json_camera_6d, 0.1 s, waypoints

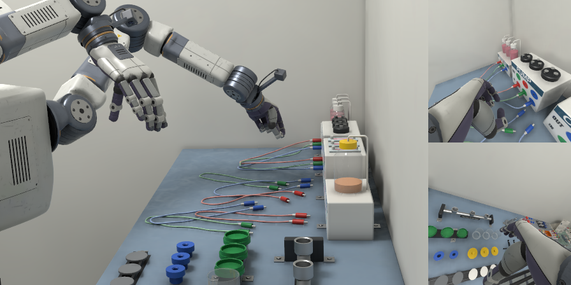R -138 -43 1271, 5 97 25, 78 12 -62, 96, tips 15 -12 123, 21 106 124, 4 106 125, -13 107 122, -28 104 102. L 189 -13 1955, 46 88 14, -19 25 -95, 6, tips 17 -32 107, 18 -62 108, 6 -43 74, -10 -40 66, -21 -39 60. Base. Camera 614, -5 -97 -25
{"right": {"position": [-0.138, -0.043, 1.271], "rotation": [0.630, -0.224, 0.744, 0.775, 0.122, -0.620], "gripper": 0.096, "thumb": [0.015, -0.012, 0.123], "index": [0.021, 0.106, 0.124], "middle": [0.004, 0.106, 0.125], "ring": [-0.013, 0.107, 0.122], "little": [-0.028, 0.104, 0.102]}, "left": {"position": [0.189, -0.013, 1.955], "rotation": [0.869, -0.407, -0.282, -0.189, 0.253, -0.949], "gripper": 0.006, "thumb": [0.017, -0.032, 0.107], "index": [0.018, -0.062, 0.108], "middle": [0.006, -0.043, 0.074], "ring": [-0.010, -0.040, 0.066], "little": [-0.021, -0.039, 0.060]}, "base": [0.000, 0.000, 0.000]}

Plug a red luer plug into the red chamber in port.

{"right": {"position": [-0.139, -0.043, 1.271], "rotation": [0.630, -0.224, 0.744, 0.775, 0.122, -0.620], "gripper": 0.096, "thumb": [0.015, -0.012, 0.123], "index": [0.021, 0.106, 0.124], "middle": [0.004, 0.106, 0.125], "ring": [-0.013, 0.107, 0.122], "little": [-0.028, 0.104, 0.102]}, "left": {"position": [0.183, 0.001, 1.943], "rotation": [0.849, -0.387, -0.359, -0.277, 0.252, -0.927], "gripper": 0.006, "thumb": [0.017, -0.032, 0.107], "index": [0.018, -0.062, 0.108], "middle": [0.006, -0.044, 0.074], "ring": [-0.010, -0.040, 0.066], "little": [-0.021, -0.040, 0.059]}, "base": [0.000, 0.000, 0.000]}
